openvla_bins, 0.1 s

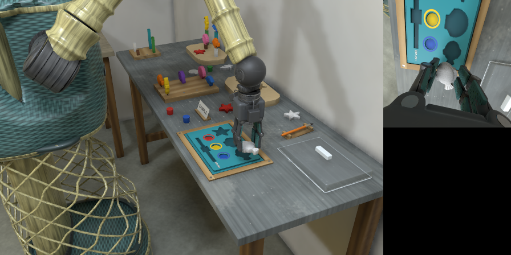R 171 42 1142, 4 86 52, 97 -15 18, 45. Base. Camera 1497, -4 -85 -52

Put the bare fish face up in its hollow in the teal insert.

128 125 139 130 145 136 95 128 128 128
